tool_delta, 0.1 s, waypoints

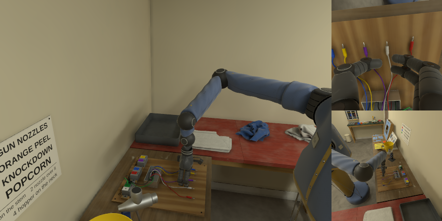R 116 800 1008, 1 100 0, -34 0 -94, 20, tips 0 -22 159, 15 21 160, -15 21 160. Base. Camera 842, 0 36 93, 100 -1 0

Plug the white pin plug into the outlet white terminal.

R508501526501499500501t500500500i500500500m500501500 B500500500
